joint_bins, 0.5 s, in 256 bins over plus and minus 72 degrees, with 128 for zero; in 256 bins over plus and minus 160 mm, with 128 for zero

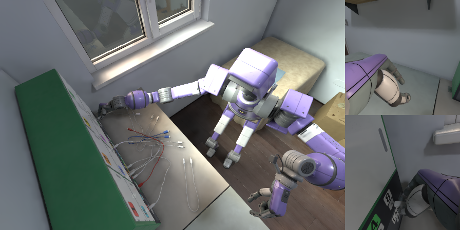R joints 76 53 3 52 6 -61 93, 568 -749 121, 66 -18 -73, -29 -96 -2, 1, tips 9 35 124, 16 57 126, 7 45 64, -10 43 57. L joints 120 68 -61 129 58 -79 99, 540 202 302, 43 -44 -79, -85 -50 -19, 13, tips 15 -27 124, 15 -67 125, 6 -44 74, -10 -40 66. Torso joints 343. Base. Camera 717 36 1006, -40 -37 -84, -59 81 -7

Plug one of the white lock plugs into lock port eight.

122 128 131 131 130 134 129 0 126 121 130 127 136 130 128 128 128 128 128 128 128 128 128 128 128 128 128 35 128 128 128 128 128 128 128 128 128 128 128 128 128 128 128 128
